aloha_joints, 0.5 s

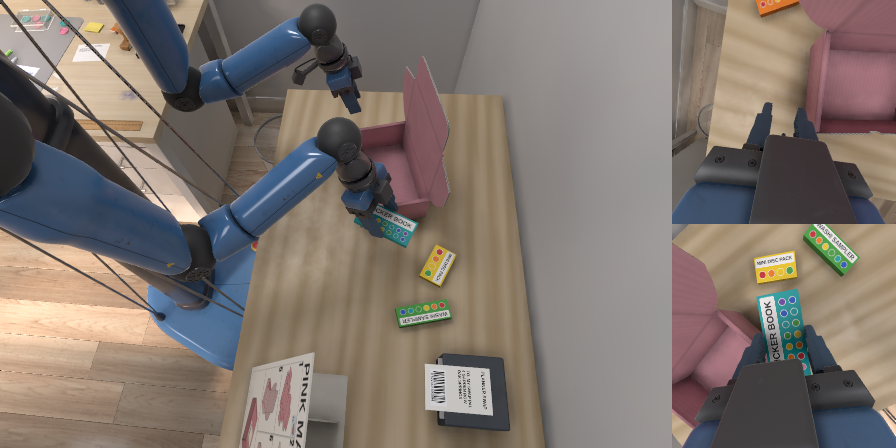R joints -30 7 107 -20 -100 53, 493 -67 855, 36 -19 -91, -49 -87 -1, 57. L joints 8 -6 122 2 -98 -7, 444 257 851, 31 0 -95, 0 -100 0, 34. Torso joints 659. Base. Camera 430 -447 1591, -4 45 -89, 100 -1 -5
[0.139, -0.112, 2.135, 0.043, -1.712, -0.124, 0.36, -0.520, 0.114, 1.868, -0.355, -1.738, 0.933, 0.61, 0.659, 0.000, 0.000, 0.000]

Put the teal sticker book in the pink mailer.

[0.139, -0.112, 2.135, 0.044, -1.711, -0.124, 0.36, -0.724, 0.209, 1.741, -0.323, -1.617, 0.748, 0.55, 0.659, 0.000, 0.000, 0.000]
